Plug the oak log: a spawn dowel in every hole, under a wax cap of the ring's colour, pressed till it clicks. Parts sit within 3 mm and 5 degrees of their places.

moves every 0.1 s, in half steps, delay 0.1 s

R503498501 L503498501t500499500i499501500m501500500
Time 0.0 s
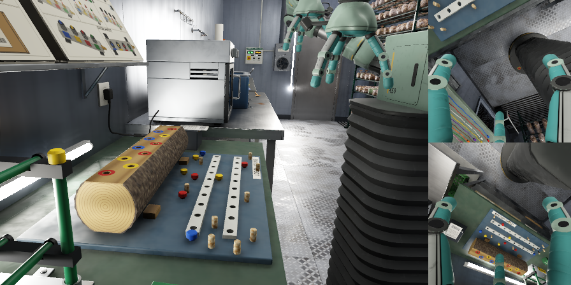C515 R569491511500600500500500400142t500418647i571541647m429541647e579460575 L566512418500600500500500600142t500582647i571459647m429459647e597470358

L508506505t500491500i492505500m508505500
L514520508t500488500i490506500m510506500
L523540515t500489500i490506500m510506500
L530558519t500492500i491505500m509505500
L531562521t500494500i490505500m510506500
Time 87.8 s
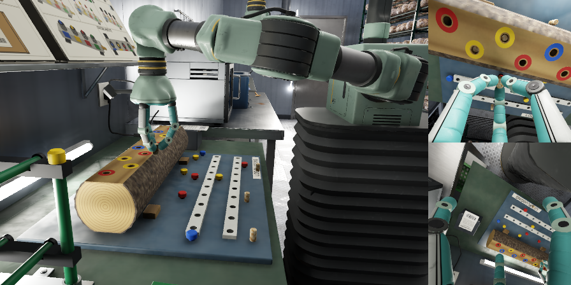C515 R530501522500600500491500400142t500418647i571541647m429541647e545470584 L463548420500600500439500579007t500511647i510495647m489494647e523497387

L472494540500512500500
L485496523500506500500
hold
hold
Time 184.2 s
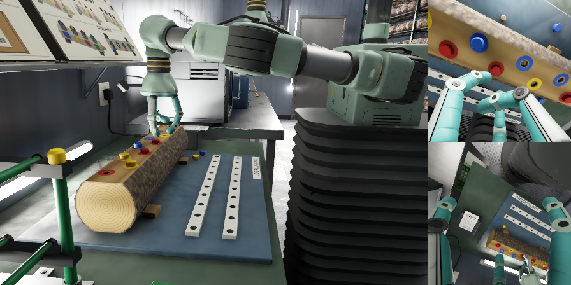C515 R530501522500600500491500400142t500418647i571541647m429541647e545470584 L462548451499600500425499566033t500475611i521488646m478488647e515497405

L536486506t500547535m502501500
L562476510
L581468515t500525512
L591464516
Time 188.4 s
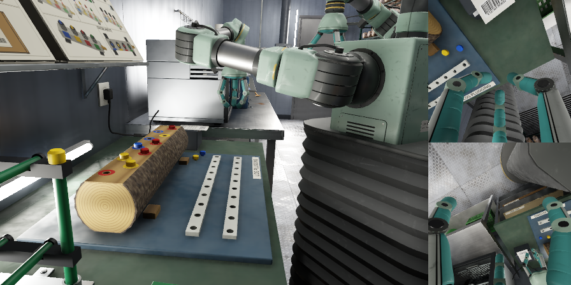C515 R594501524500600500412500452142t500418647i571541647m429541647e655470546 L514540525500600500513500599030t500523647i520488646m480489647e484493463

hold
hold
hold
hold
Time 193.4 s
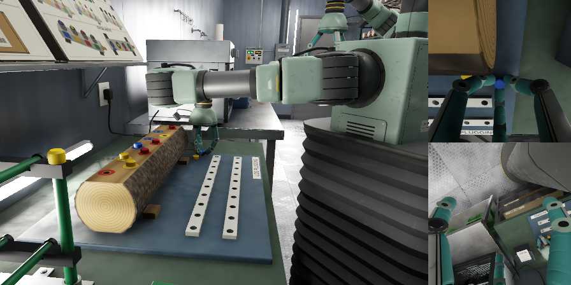C515 R594501524500600500412500452142t500418647i571541647m429541647e655470546 L488578504500600500458500591015t500516646i514492646m487493646e470519436

L502478499m510505495
L500460496500502500500t500493497
L491440489500508500500m509506495
L479422480501514502500
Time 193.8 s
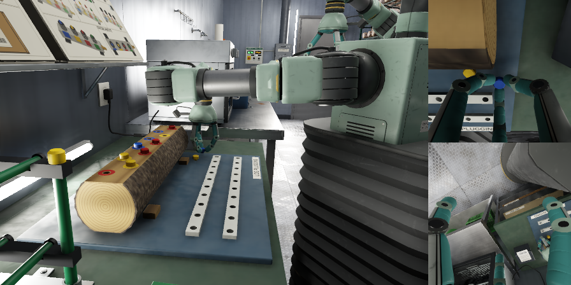C515 R594501524500600500412500452142t500418647i571541647m429541647e655470546 L488574504500600500459500591015t500515646i514492646m487492646e470517436

L464404470501518502500
L449396461501522502500
L437394453500524500500
L429406451500524500500
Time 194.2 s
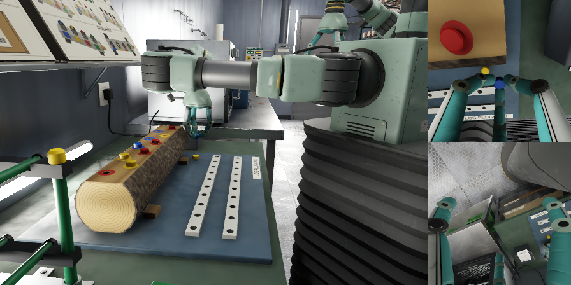C515 R594501524500600500412500452142t500418647i571541647m429541647e655470546 L482560499499600500468500595015t500516646i514492646m487493646e468509432

L428422452500524500500
L427442455500524500500
L429460458500524500500
L431478457498524501500
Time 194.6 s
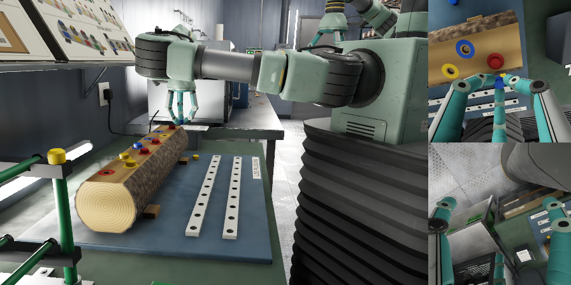C515 R594501524500600500412500452142t500418647i571541647m429541647e655470546 L470548492500600501481499598015t500516646i514492646m487493646e468501423

L432494459498524501500
L437504461498522501500
L446508467500520500500
L462508476500514500500
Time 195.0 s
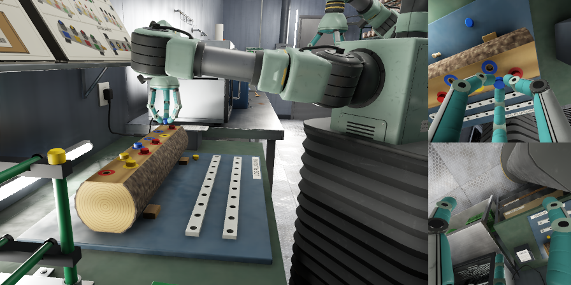C515 R594501524500600500412500452142t500418647i571541647m429541647e655470546 L458547485500600500496500600015t500516646i514492646m487493646e467499416

L480504486
hold
L501498497
hold
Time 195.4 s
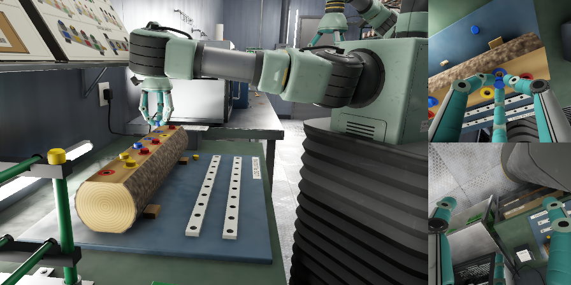C515 R594501524500600500412500452142t500418647i571541647m429541647e655470546 L455548483500600500499500600015t500516646i514492646m487493646e467500414

hold
L503508498
L503518498
L503524498
L504524500
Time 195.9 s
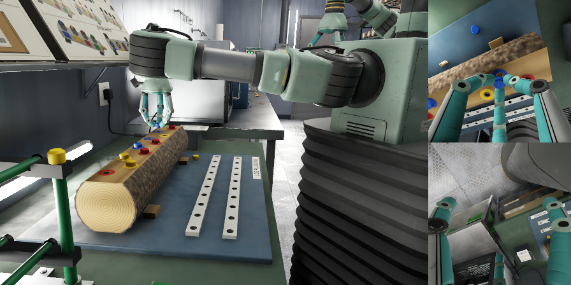C515 R594501524500600500412500452142t500418647i571541647m429541647e655470546 L455551483500600500499500600015t500516646i514492646m487493646e467501414

hold
L504508500
hold
hold
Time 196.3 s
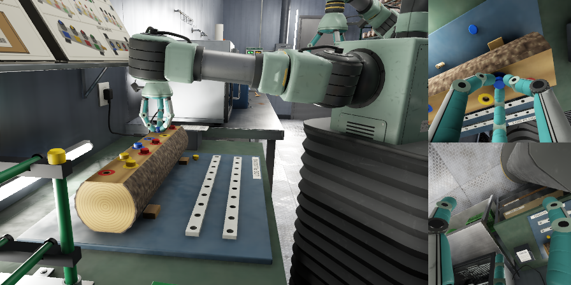C515 R594501524500600500412500452142t500418647i571541647m429541647e655470546 L455553483500600500499500600015t500516646i514492646m487493646e467502414

hold
L502496499500498500500t500494498i493504497m507504497
L502496499500496500500t500498499i498501499m503501499
L502494499t500501500i501500500m499500500
L503492498500500500500t500502500i502499500m498499500
L503482498500504500500t500503500i503498500m497498500
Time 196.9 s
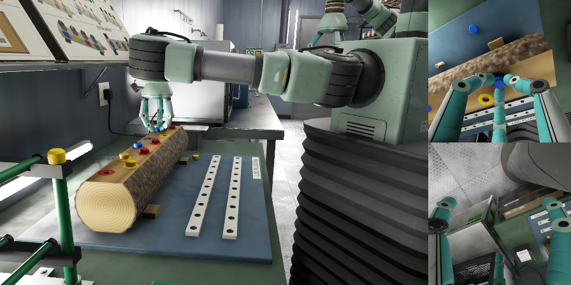C515 R594501524500600500412500452142t500418647i571541647m429541647e655470546 L455553483500600500497500600017t500516646i515492646m486492646e467502414

L504474500500510500500t500503500i503498500
L510468501501522502500m497498500
L515470502501536502500t500502500
L525472504500552500500t500502500m498499500
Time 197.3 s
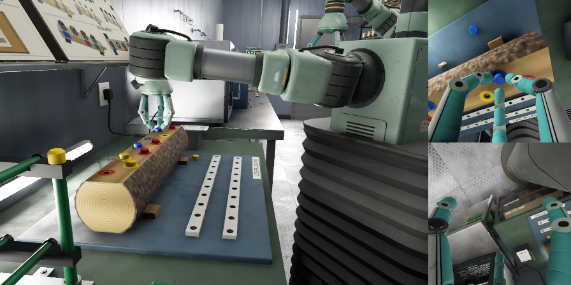C515 R594501524500600500412500452142t500418647i571541647m429541647e655470546 L455550483500600500502500600024t500520646i518490646m484490646e467501414

L534474506500562500500
L543478509498570501500m499499500
L552482513500574500500
L560490515500578500500
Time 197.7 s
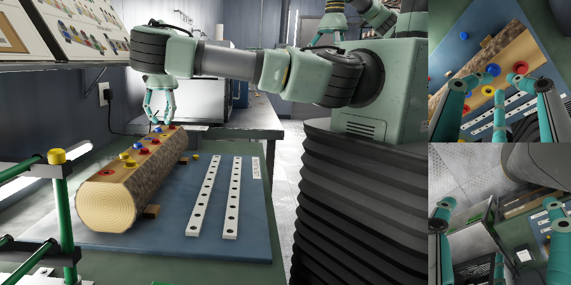C515 R594501524500600500412500452142t500418647i571541647m429541647e655470546 L459547484500600500533500595027t500522646i519490646m482489646e467498414

L565498515500580500500
L567508516500580500500
L569518515500578500500
L566532514500578500500
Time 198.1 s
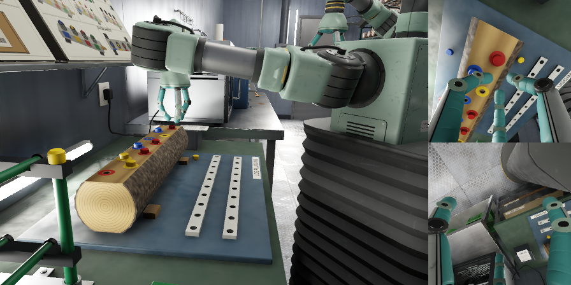C515 R594501524500600500412500452142t500418647i571541647m429541647e655470546 L469546487499600500570500572027t500522646i519490646m481489646e468496417

L565544515500578500500
L559558514499578498500
L554568512499576498500
L545576508500570500500
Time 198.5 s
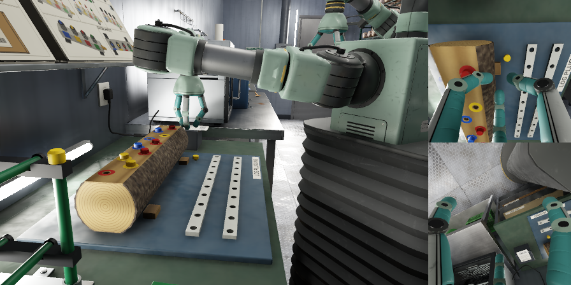C515 R594501524500600500412500452142t500418647i571541647m429541647e655470546 L480554490500600500595500530027t500522646i519490646m481489646e468499421

L536576506500560500500
L525566504500548500500
L518552503500536500500
L510532501
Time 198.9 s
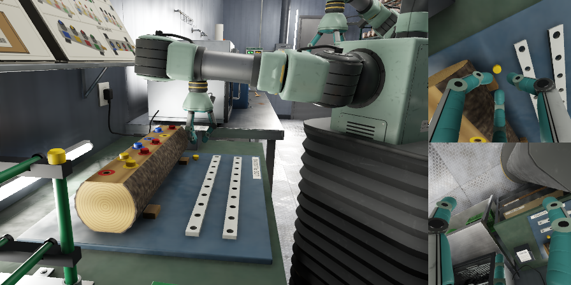C515 R594501524500600500412500452142t500418647i571541647m429541647e655470546 L485565491500600500600500500027t500522646i519490646m481489646e467503423

hold
hold
hold
hold
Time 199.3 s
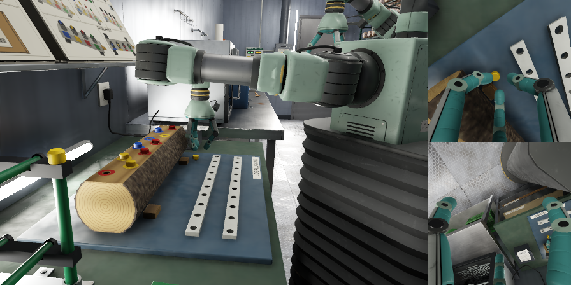C515 R594501524500600500412500452142t500418647i571541647m429541647e655470546 L486570491500600500600500491027t500522646i519490646m481489646e467505424

Lt500494500i504497500m496498500
Lt500488495
Lt500486493m496498500
Lt500486492
Lt500487491
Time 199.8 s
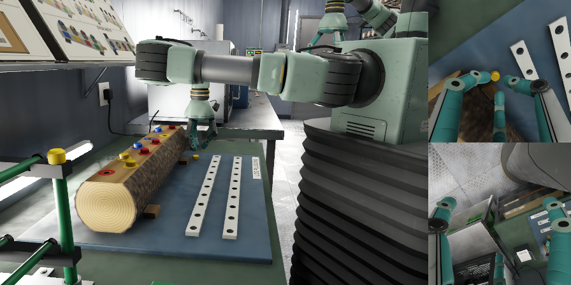C515 R594501524500600500412500452142t500418647i571541647m429541647e655470546 L486570491500600500600500491026t500512643i522487646m478487646e467505424

Lt500488492
Lt500489492
Lt500491494
Lt500492495
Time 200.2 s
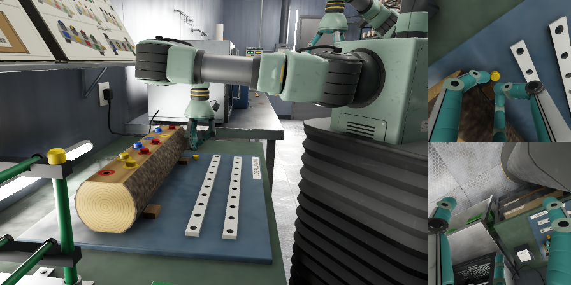C515 R594501524500600500412500452142t500418647i571541647m429541647e655470546 L486570491500600500600500491022t500495632i523487646m477487646e467505424

Lt500492495
Lt500491490
Lt500491492
Lt500492492
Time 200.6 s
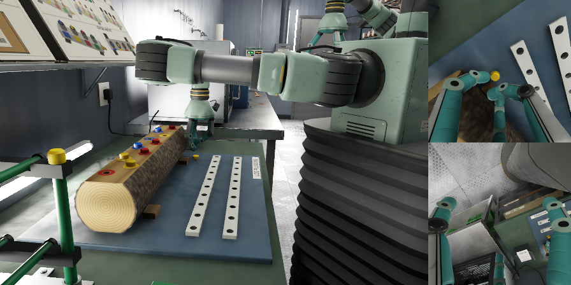C515 R594501524500600500412500452142t500418647i571541647m429541647e655470546 L486570491500600500600500491028t500486626i523487646m477487646e467505424

Lt500495494
L502504499t500497496
L502516499t500498497
L502528499t500499497
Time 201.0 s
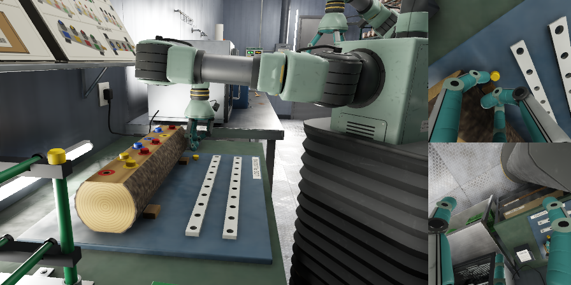C515 R594501524500600500412500452142t500418647i571541647m429541647e655470546 L486570491500600500600500491034t500478617i523487646m477487646e467505424

L503536498
L503532498t500499497
L503526498t500499497
L503516498t500499497
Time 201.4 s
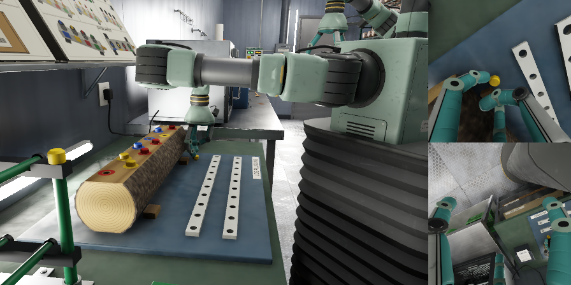C515 R594501524500600500412500452142t500418647i571541647m429541647e655470546 L486575491500600500600500491034t500477614i523487646m477487646e467507424

Lt500499497
Lt500499497
L502498499t500499497
Lt500499497
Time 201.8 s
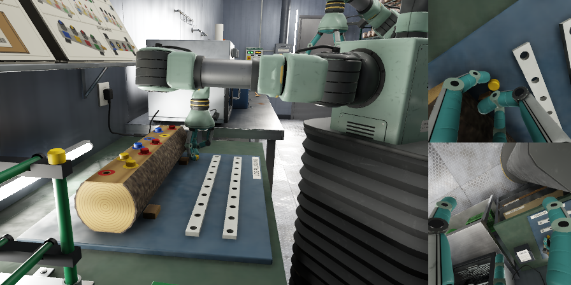C515 R594501524500600500412500452142t500418647i571541647m429541647e655470546 L486577491500600500600500491035t500476610i523487646m477487646e467508424

Lt500499499
Li497502501m503502501
Lt500500502
Lt500500502i497502501m503502501
Lt500500503i496502501m504502501
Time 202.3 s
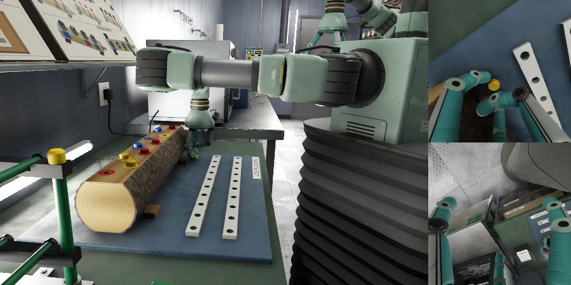C515 R594501524500600500412500452142t500418647i571541647m429541647e655470546 L486577491500600500600500491034t500474608i521488647m479488647e467508424

Li496503500m505503500
Li495503499m505503499
Li495503499m505503499
Li495503498m505503498
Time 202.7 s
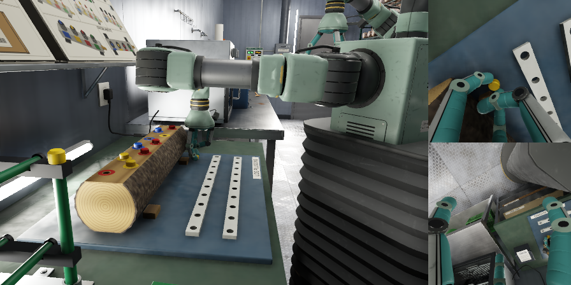C515 R594501524500600500412500452142t500418647i571541647m429541647e655470546 L486577491500600500600500491027t500474611i517491648m483491648e467508424

Lt500500499i494503498m507503498
Li493502498m508503497
Lt500500501i492501498m509502497
Lt500500501i491500497m510501496
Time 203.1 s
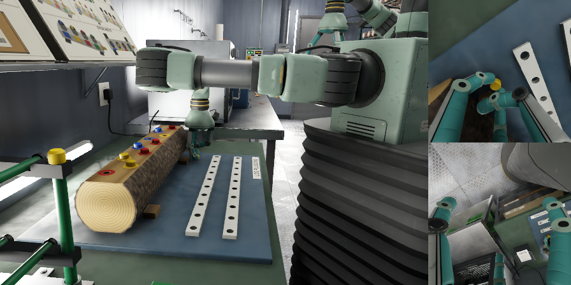C515 R594501524500600500412500452142t500418647i571541647m429541647e655470546 L486577491500600500600500491024t500474610i516492648m485493647e467508424

Li489500496m511499496
hold
hold
L502486499
